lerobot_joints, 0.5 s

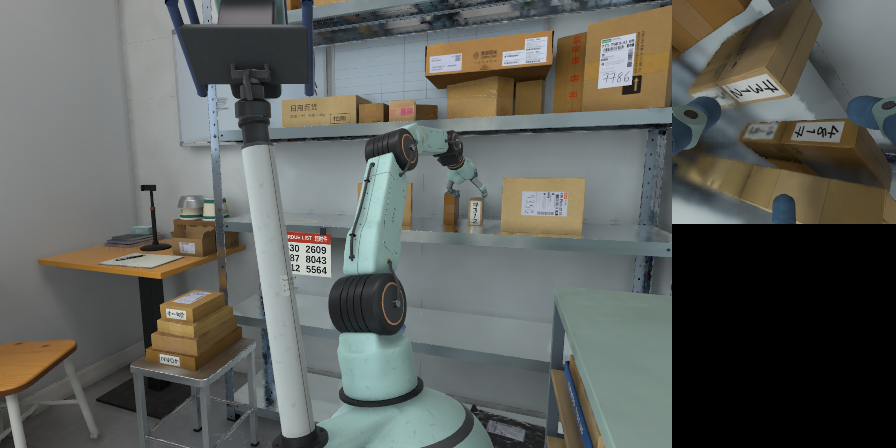R joints 72 26 61 4 35 65, 281 -711 1070, 18 -79 -58, -72 -51 47, 91, tips 0 -54 146, 47 27 146, -47 27 146. Torso joints 49. Base. Camera -628 494 1169, 81 -56 -15, -57 -82 -2
{"j1.pos": 71.6, "j2.pos": 25.6, "j3.pos": 60.8, "j4.pos": 4.5, "j5.pos": 35.1, "j6.pos": 65.5, "grip.pos": 64, "thumb_x.pos": 0.0, "thumb_y.pos": -53.5, "thumb_z.pos": 146.3, "index_x.pos": 46.7, "index_y.pos": 26.7, "index_z.pos": 146.4, "middle_x.pos": -46.6, "middle_y.pos": 26.8, "middle_z.pos": 146.2, "t1.pos": 48.7, "forward.pos": 0.0, "left.pos": 0.0, "turn_left.pos": 0.0}

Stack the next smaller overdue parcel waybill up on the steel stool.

{"j1.pos": 69.0, "j2.pos": 32.8, "j3.pos": 52.8, "j4.pos": 16.9, "j5.pos": 35.7, "j6.pos": 67.5, "grip.pos": 65, "thumb_x.pos": 0.0, "thumb_y.pos": -53.6, "thumb_z.pos": 146.3, "index_x.pos": 46.9, "index_y.pos": 27.2, "index_z.pos": 146.5, "middle_x.pos": -46.2, "middle_y.pos": 26.5, "middle_z.pos": 146.5, "t1.pos": 48.7, "forward.pos": 0.0, "left.pos": 0.0, "turn_left.pos": 0.0}
